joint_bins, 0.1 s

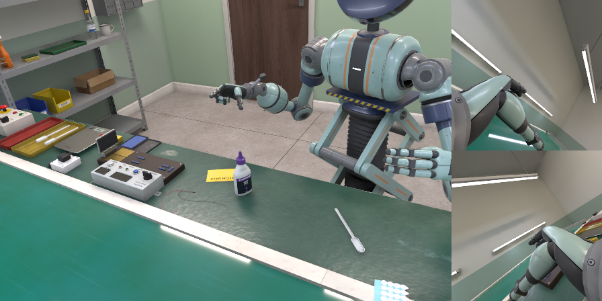R joints -16 23 27 142 44 -32 58, 460 -312 962, 75 65 -16, 64 -64 43, 71, tips 15 -12 123, 16 104 124, 6 44 81, -10 40 74. L joints 14 29 34 111 97 -57 25, 517 378 1043, 42 -91 -2, -82 -37 -43, 96, tips 15 12 123, 21 -106 124, 4 -106 125, -13 -107 122. Torso joints 270. Camera 1205 736 1488, -49 -72 -50, -79 61 -10

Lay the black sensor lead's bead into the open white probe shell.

128 128 128 128 128 128 128 190 128 128 128 128 128 128 128 128 125 128 128 126 128 128 128 128 128 128 128 255 128 128 128 128 128 128 128 128 128 128 128 128 128
